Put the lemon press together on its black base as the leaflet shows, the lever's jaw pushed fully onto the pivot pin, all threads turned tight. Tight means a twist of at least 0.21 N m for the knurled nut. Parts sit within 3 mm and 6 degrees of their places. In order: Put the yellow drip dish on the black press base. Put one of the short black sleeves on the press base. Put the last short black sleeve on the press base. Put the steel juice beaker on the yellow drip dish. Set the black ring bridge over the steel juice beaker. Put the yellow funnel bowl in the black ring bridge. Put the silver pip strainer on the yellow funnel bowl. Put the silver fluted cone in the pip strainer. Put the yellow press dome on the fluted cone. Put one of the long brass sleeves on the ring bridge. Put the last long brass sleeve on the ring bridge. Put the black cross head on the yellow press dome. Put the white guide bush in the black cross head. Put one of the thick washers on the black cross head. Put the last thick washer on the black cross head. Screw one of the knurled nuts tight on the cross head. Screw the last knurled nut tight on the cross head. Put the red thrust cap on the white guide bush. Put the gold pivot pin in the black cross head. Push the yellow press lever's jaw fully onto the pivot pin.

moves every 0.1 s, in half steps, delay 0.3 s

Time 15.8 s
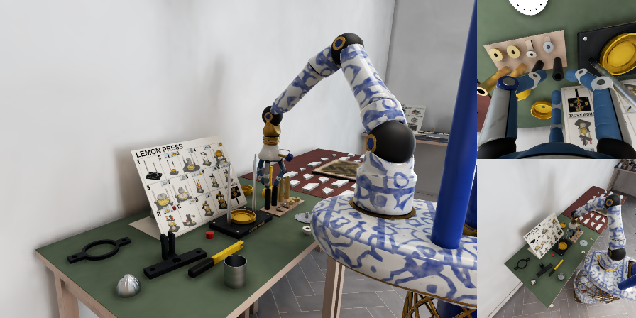C514 R532594538500600500402500478037t500473647i523513647m477513647e582476504

R498518498t500505500i495498500m505498500
R497536495498500500500
R496538497t500505500i495497500m505497500
R500532500t500505500i495497500m505497500
R500520500t500505500i495497500m505497500
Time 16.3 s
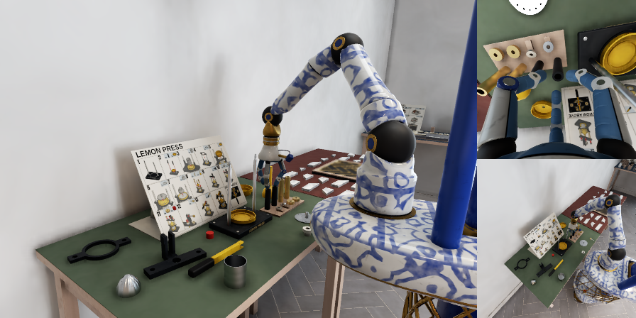C514 R532596537500600500402500479035t500474647i522512647m478513647e581477504

R500506500t500505500i495497500m505497500
Rt500505500i495497500m505497500
Rt500502499i497498498m503498498
Rt500506497i491495495m509495495
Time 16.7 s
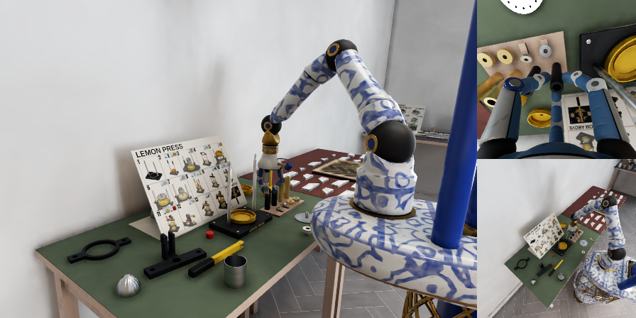C514 R531603537500600499402500478020t500481647i516509647m484509647e579481507

Rt500510495i487492492m513493492
R500496500t500511495i486492492m514492492
R500482500
R500466500t500510495m513493493
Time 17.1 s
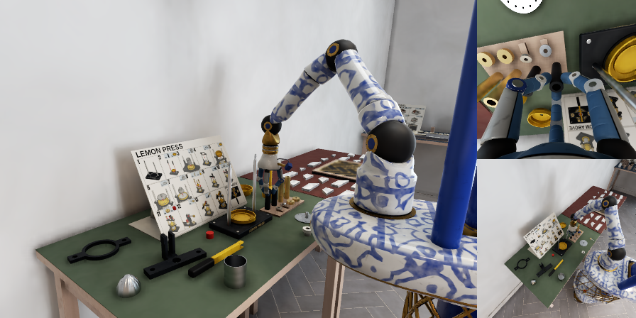C514 R532603537500600499402500479017t500483647i514508647m486508647e579481507

R500462500
R500468500
R500480500
hold
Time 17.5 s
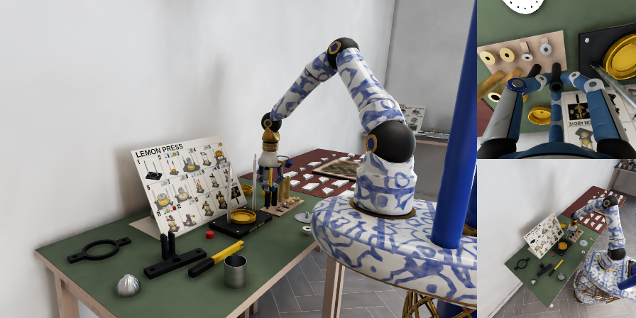C514 R531599537500600499402500479015t500484646i514508647m486507646e580479506

hold
hold
R500480500
R500458500
